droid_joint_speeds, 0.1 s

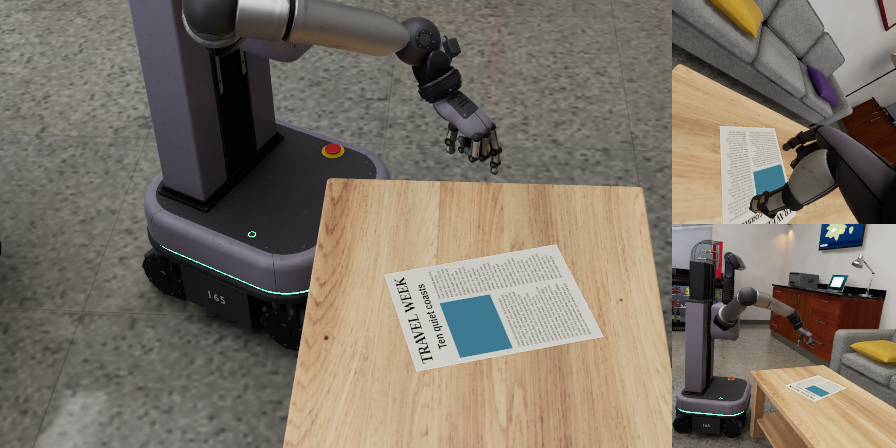R joints 144 43 35 109 86 50 -110, 540 -173 635, 0 1 -100, 99 -16 0, 45, tips 13 0 105, 13 79 105, 5 36 63, -8 34 56. Torso joints 365. Camera 1108 -1379 1699, -42 61 -67, 85 53 -5

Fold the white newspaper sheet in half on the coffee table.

[-0.38, 0.13, -0.21, -0.30, -0.38, -0.40, 0.11, 0.44, 0.000, 0.000, 0.000, 0.000, 0.000, 0.000, 0.000, 0.000, 0.000, 0.000, 0.000, 0.000, 0.000]
